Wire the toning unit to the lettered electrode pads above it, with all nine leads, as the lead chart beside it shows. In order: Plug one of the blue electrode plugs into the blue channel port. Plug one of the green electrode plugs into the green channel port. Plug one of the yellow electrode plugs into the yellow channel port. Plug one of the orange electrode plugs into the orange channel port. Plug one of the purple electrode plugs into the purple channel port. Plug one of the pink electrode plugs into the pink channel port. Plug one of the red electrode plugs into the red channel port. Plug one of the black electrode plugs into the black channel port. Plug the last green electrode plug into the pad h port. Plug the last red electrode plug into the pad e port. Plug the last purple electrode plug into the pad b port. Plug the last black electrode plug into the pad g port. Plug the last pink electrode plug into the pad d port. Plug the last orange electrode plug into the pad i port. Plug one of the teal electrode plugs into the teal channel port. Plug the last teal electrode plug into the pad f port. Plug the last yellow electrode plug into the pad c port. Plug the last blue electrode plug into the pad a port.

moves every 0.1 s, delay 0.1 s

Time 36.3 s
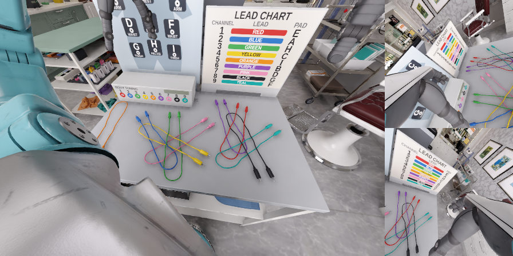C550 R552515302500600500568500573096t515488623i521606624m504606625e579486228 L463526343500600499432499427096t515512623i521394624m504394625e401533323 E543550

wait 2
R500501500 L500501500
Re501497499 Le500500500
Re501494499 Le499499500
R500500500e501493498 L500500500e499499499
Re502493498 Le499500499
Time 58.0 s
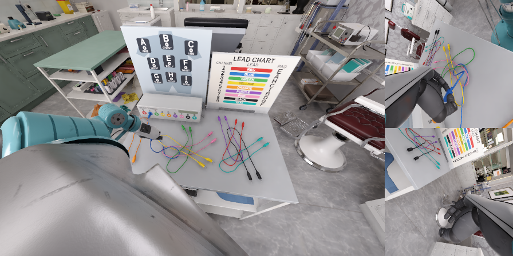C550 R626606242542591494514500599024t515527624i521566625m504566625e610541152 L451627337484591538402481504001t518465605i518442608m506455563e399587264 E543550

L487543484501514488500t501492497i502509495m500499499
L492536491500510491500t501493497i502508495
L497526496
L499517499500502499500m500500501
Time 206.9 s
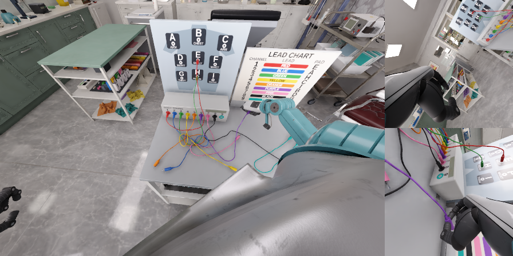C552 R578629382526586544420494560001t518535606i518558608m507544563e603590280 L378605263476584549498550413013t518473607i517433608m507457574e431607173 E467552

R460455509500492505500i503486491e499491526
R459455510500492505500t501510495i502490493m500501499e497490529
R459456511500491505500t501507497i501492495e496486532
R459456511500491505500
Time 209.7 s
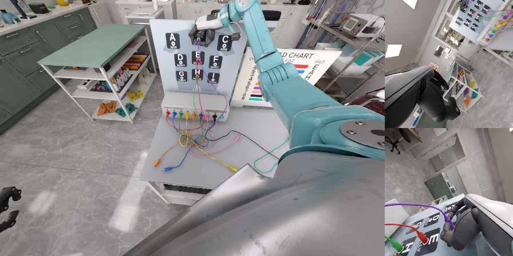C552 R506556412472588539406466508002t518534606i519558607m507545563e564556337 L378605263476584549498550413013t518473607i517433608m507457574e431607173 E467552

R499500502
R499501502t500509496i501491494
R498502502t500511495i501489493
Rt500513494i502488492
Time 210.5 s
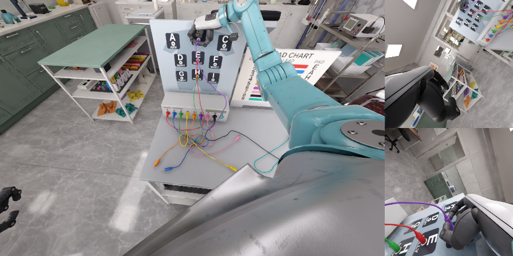C552 R505556414472587540406466509001t519535606i519557607m507545563e563556338 L378605263476584549498550414013t518473607i517433608m507457574e431607173 E467552

R503501507502503500500t500517491
R503501506502503500500
hold
hold
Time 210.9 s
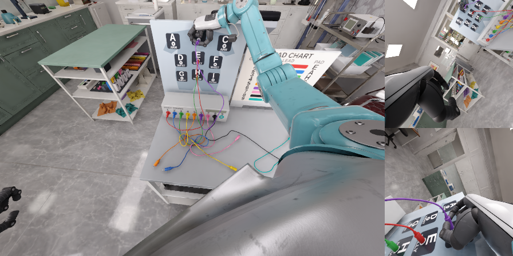C552 R505556414474586544407466512001t520535606i519557607m507545563e564558337 L378605263476584549498550414013t518473607i517433608m507457574e432607173 E467552

R504501506
hold
hold
hold
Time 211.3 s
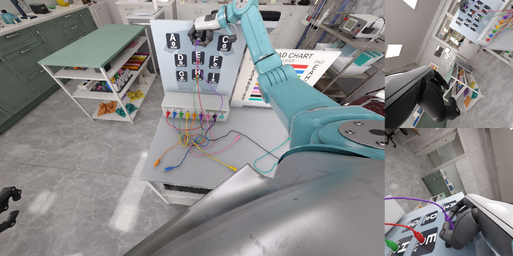C552 R505556414474586544407466512001t520535606i519558607m507545563e564558337 L378605263476584549498550414013t518473607i517433608m507457574e432607173 E467552

hold
R503501501499499500500
R503501497498498500500
R502501493497497500500
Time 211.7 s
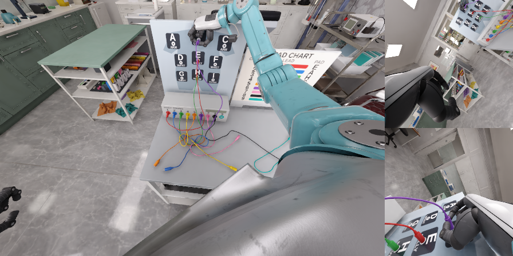C552 R505556413474586543407466511001t519535606i519558607m507545563e564558337 L378605263476584549498550413013t518473607i517433608m507457574e432607173 E467552

R500500490497496500500t499515492i503484489
R500499493t499511495i503487491m500501499
Rt499506497i502490494
Rt500506498i502491494
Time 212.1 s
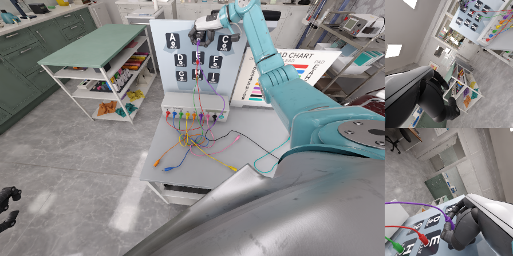C552 R505556410472587540406466508001t517535606i518558607m507545562e565558337 L378605263476584549498550413013t518473607i517433608m507457574e432607173 E467552

hold
R499500499
hold
hold
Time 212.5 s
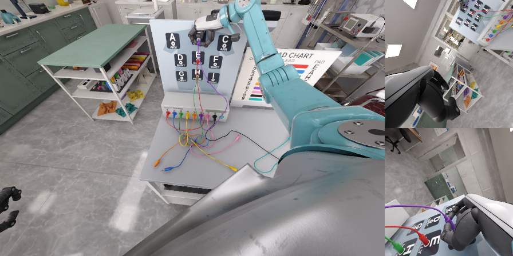C552 R505556410472587540406466508002t516534606i518557607m507546562e565558337 L378605263476584549498550413013t518473607i517433608m507457574e431607173 E467552

hold
hold
hold
hold
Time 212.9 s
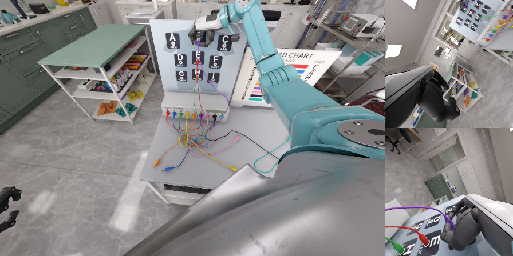C552 R505556410472587540406466508002t516534606i518557607m507546562e565558337 L378605263476584549498550413013t518473607i517433608m507457574e431607173 E467552

hold
R501500502
R502500504
R501500504
R500501504
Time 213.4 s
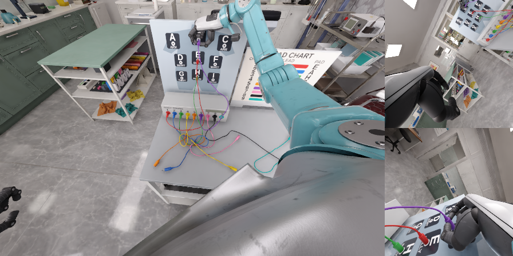C552 R506556411472587540406466508002t516534606i518557607m507546562e564557337 L378605263476584549498550413013t518473607i517433608m507457574e431607173 E467552

R500501504
R501500504
R500500504
R499500503t501508497i502490494m500499501
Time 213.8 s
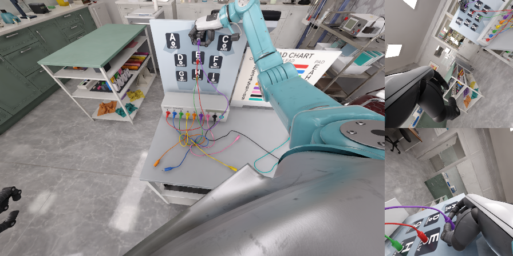C552 R506556413472588539406466508002t516534606i518557607m507546562e563556337 L378605263476584549498550413013t518473607i517433608m507457574e432607173 E467552

R499501503t501510496i503489493
R499501503t501512494i503487491
R498501502t501511495i501488492
R497500501t501513494
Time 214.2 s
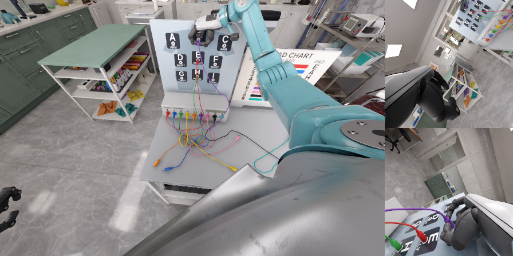C552 R506557414472587540406466508001t517534606i524556606m507545563e563556337 L378605263476584549498550413013t518473607i517433608m507457574e431607173 E467552

R500500503501502500500t502514494i502486491
R502499503502503501500t502516492i504485489
R503498504502504501500t502518491i504483487
R503498505502504500500
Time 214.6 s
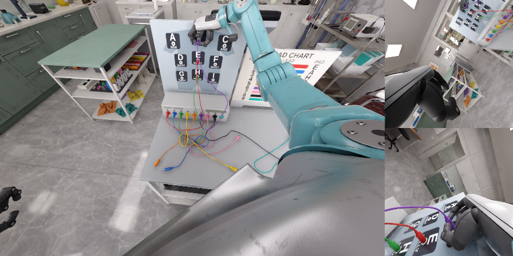C552 R505556414472587541407466510001t517534606i519557607m507545563e563557337 L378605263476584549498550413013t518473607i517433608m507457574e432607173 E467552

hold
hold
R502499502500501500500
hold
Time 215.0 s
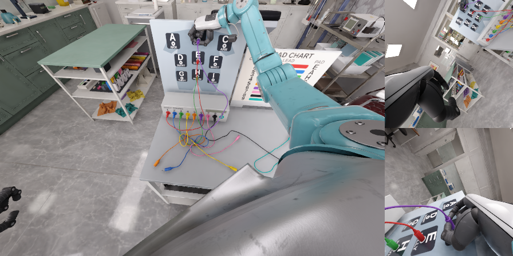C552 R505556415474586543407465512001t516535606i519557607m507545563e563557337 L378605263476584549498550413013t518473607i517433608m507457574e432607173 E467552

hold
hold
hold
R504500505
R505501508501501500500
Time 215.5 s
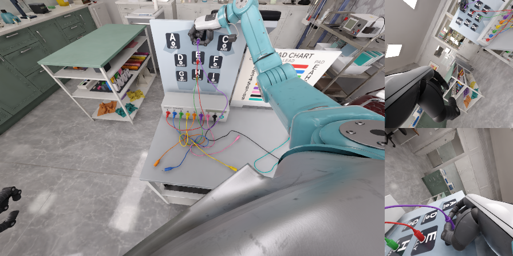C552 R505556415474586543407466512001t516535606i519557607m507545563e563557337 L378605263476584549498550413013t518473607i517433608m507457574e432607173 E467552

R506501510
R505501511
R505501512
R506500510t503516492
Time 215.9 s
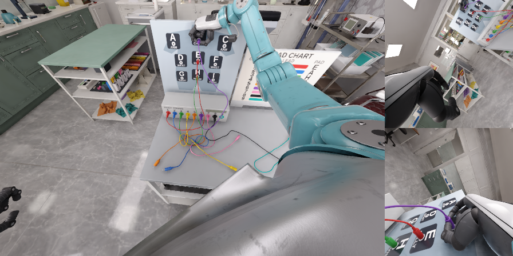C552 R506556417474586544407466512001t517535605i519557607m507545563e563556338 L378605263476584549498550414013t518473607i517433608m507457574e432607173 E467552

R506501510t503517490i503484490
hold
hold
hold
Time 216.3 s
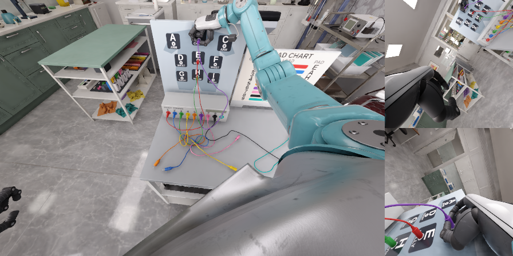C552 R506556418474586544407466512001t519536604i519558607m507545563e562555338 L378605263476584549498550414013t518473607i517433608m507457574e432607174 E467552

hold
R503500503t500510495i502489494
R500500499t500502499i500498499
R500500498t500499500i500501500
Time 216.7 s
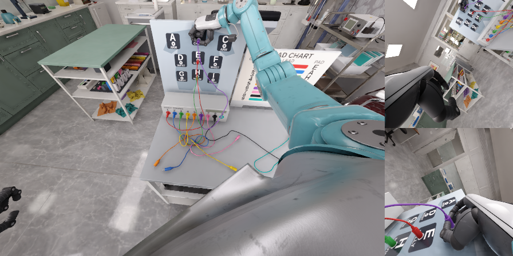C552 R506556417474586545407466512001t519535604i519558608m507545563e562556338 L378605263476584549498550414013t518473607i517433608m507457574e432607173 E467552

R500500499t500498501
Rt500497500i500501499
R500498499t501497501i500502499
R502492496t500493500i499507499m500499503
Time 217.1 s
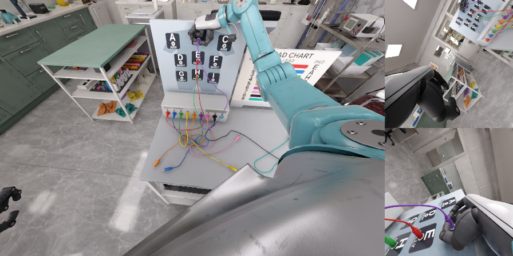C552 R506556417474586544407466513005t519533605i519560608m507545563e563556337 L378605263476584549498550413013t518473607i517433608m507457574e432607173 E467552

R506486491t499494501i499506500m500499506
R515484483t498497501
R525486476499502499500m500500506
R536494471496509497500m500500506
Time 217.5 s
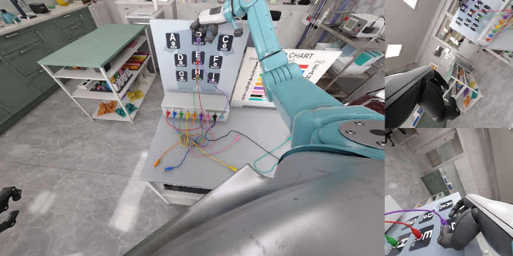C552 R510550411475586545407466514013t518527606i518566607m507544568e567556337 L378605263476584549498550413013t518473607i517433608m507457574e432607173 E467552

R545503469493517496500
R550510469490522495500
R551515470489525495500m500500501
R550519470489525495500
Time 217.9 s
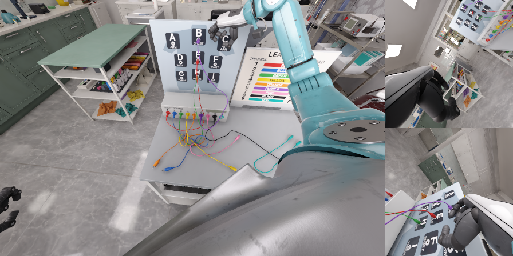C552 R530552398492591540412474541012t517528606i518567607m507544573e585559329 L378605263476584549498550414013t518473607i517433608m507457574e431607173 E467552

R549520471490524496500e537502470
R548522470491523497500e522518472
R548526469492523498500e512530473
R548528469493523498500e506535472
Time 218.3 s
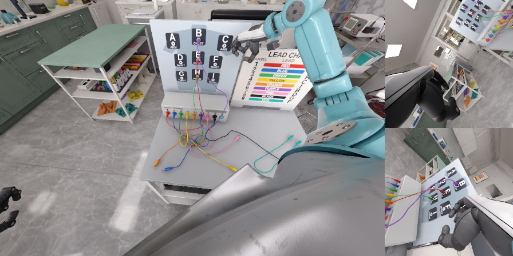C552 R552562385508596528431485571012t517528606i518567607m507544574e601562316 L378605263476584549498550414013t518473607i517433608m507457574e431607173 E467552

R547530467493522498500
R545531466493522498500
R543533465494522498500e503531463
R541535464495522498500e509523455
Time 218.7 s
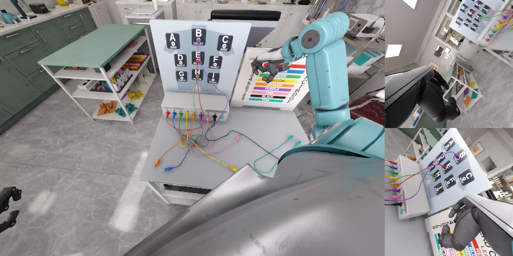C552 R572574370516597515458493590012t517528606i518567607m507544574e603578303 L378605263476584549498550413013t518473607i517433608m507457574e432607173 E467552

R539536462496522497500e509519450
R537537461496522496500e502521449
R534539460496521496500e494523448
R531540460497521496500e490521446
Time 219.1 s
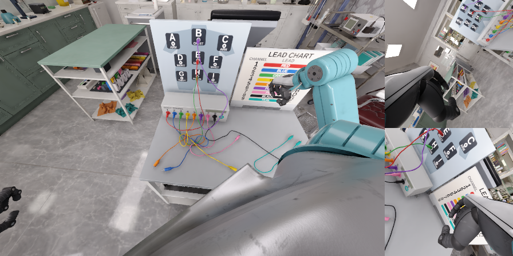C552 R588590354523597504488498599012t517528606i518567607m507544574e605588282 L378605263476584549498550413013t518473607i517433608m507457574e431607173 E467552

R529541459497522495500
R527542459497523494500
R524543459497523493500
R522544459497523491500
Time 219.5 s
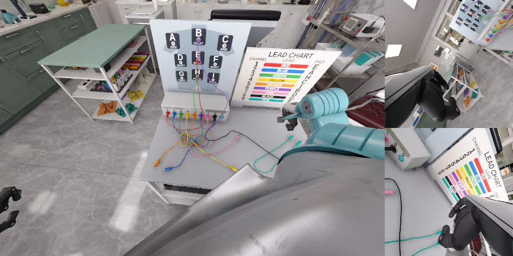C552 R601607336529595492521501598012t517528606i518567607m507544574e599596258 L378605263476584549498550413013t518473607i517433608m507457574e431607173 E467552

R520544460496525490500e481502460
R517545462495527489500e491497474
R515544466494528489500e499497488
R512540474494522491500e496501496
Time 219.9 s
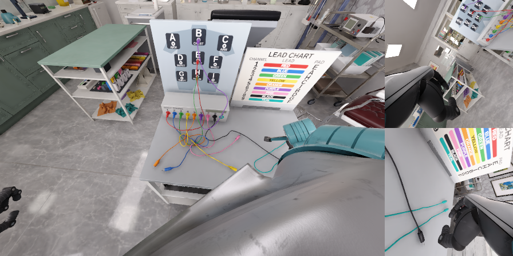C552 R609626318536589473557501582012t517528606i518567607m507544574e592597241 L378605263476584549498550413013t518473607i517433608m507457574e432607173 E467552

R508533483496513494500e497501498
R504520490498506497500e500499498
hold
R500501500
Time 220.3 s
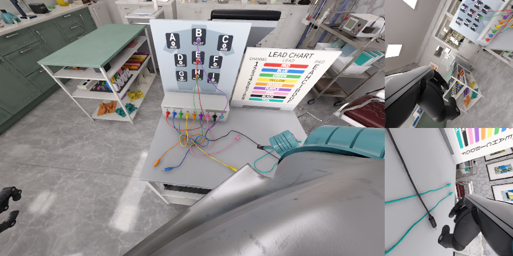C552 R612638311538585463571500571012t517528606i518567607m507544574e591597240 L378605263476584549498550413013t518473607i517433608m507457574e431607173 E467552

hold
hold
hold
R501513500500502500500
R501525501500505500500e499503506
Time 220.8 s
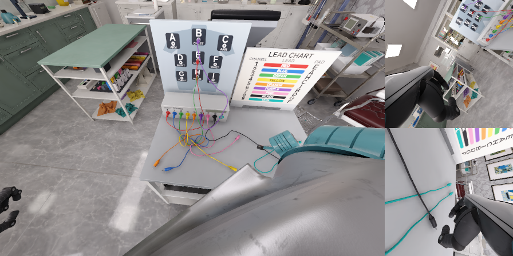C552 R612638311538585463571500571012t517528606i518567607m507544574e591597240 L378605263476584549498550413013t518473607i517433608m507457574e432607173 E467552

R501528501e505499507
R501524500e504499503
R500517499e500501500
R499510500
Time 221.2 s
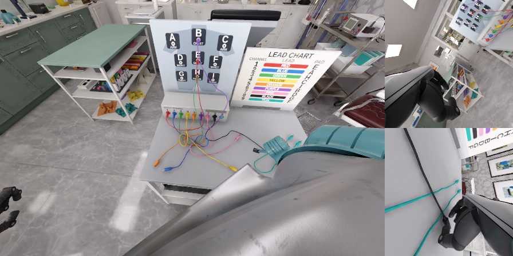C552 R613650311536585461574500568012t517528606i518567607m507544574e591598242 L378605263476584549498550413013t518473607i517433608m507457574e431607173 E467552

hold
R500504500500500501500
hold
Rt501499501i499500502
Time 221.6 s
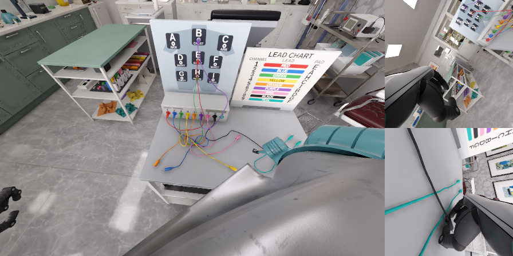C552 R613650311536585461574499568012t516528606i518566606m507544574e591598242 L378605263476584549498550413013t518473607i517433608m507457574e432607173 E467552

Rt502502501i500499502
Rt501504500i500496501
Rt501505500
Ri501496500
Ri501496501
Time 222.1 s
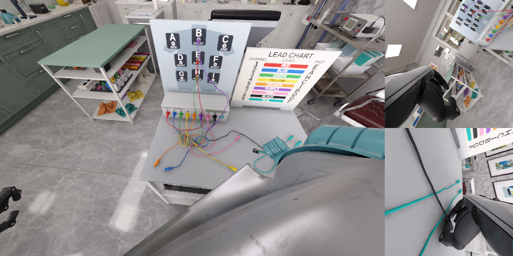C552 R613650312536585462574499568007t517531606i518564607m507544574e591598242 L378605263476584549498550413013t518473607i517433608m507457574e432607173 E467552

hold
Rt501502500i500496501
Ri500496501
Rt500502501i500496501
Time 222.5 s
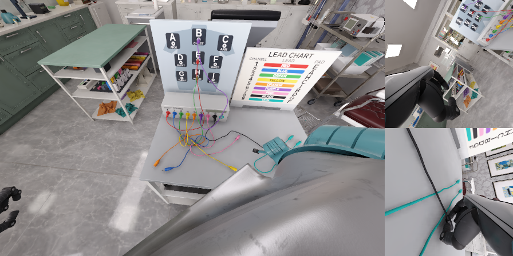C552 R613650312536585462574499568004t517533606i518561607m507544574e591598242 L378605263476584549498550413013t518473607i517433608m507457574e432607173 E467552

Rt501501499i500498499
Rt502508496i502492496m500500498
Rt503515491i503485491m500500497
Rt503517491i503484491m500500497
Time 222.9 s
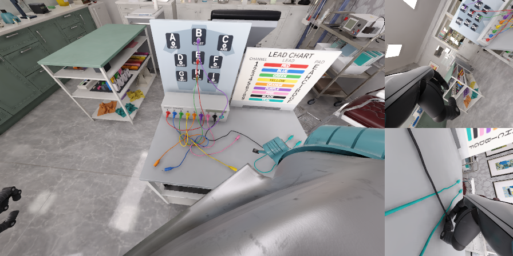C552 R613650312536585462574499568002t517534605i519559606m507544573e591598242 L378605263476584549498550413013t518473607i517433608m507457574e432607173 E467552

Ri503483491m500500497
Rt502518490m500500497
Rm500500497
Rm500500497
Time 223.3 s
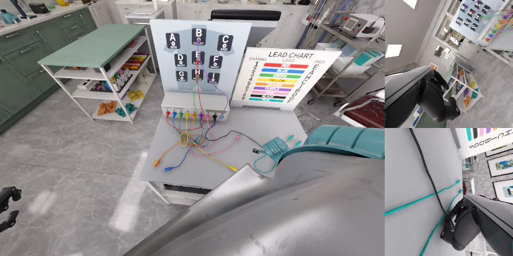C552 R613650312536585462574499568001t517535605i518559606m507544569e591598242 L378605263476584549498550413013t518473607i517433608m507457574e432607173 E467552

hold
R499498500m500500497
R499482504499499501500
R499466512499493502500t502517490m500500497
R498460519498481504500t502513493i503487493
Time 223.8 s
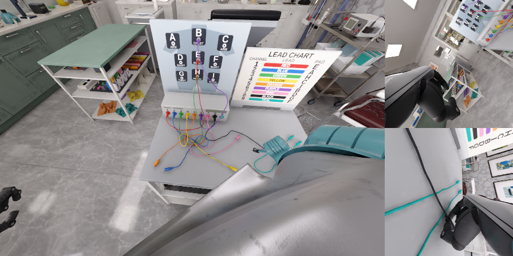C552 R612647312535585461573500568001t517535606i518559607m507544565e592598242 L378605263476584549498550413013t518473607i517433608m507457574e431607173 E467552

R495460526496472506500t502509495i502491495m500501498e531476506
R492461531495468507500t501510495i502490495e533474514
R489461535495468507500t501512493i502488493m500501499e530476521
R484462537494468506500t502514492i503486492e527478529
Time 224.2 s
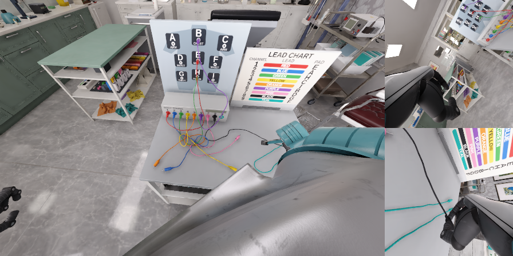C552 R610630323541587471544509590001t518535606i519559607m507545563e603589246 L378605263476584549498550414013t518473607i517433608m507457574e431607173 E467552

R478462537493468505500t502516491i503485490e524478536
R472464536493468504500t502517490i504483489e520479541
R465466533493468504500
R458468528492468503500
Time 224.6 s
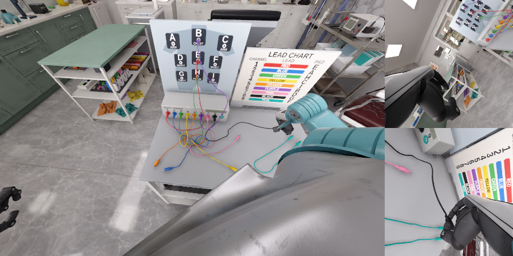C552 R601614339546587484496520598001t518535606i519558607m507545562e614579261 L378605263476584549498550413013t518473607i517433608m507457574e431607173 E467552

R454470524492468501500
R451472519492468500500
R450475514491468500500
R451479510491468499500
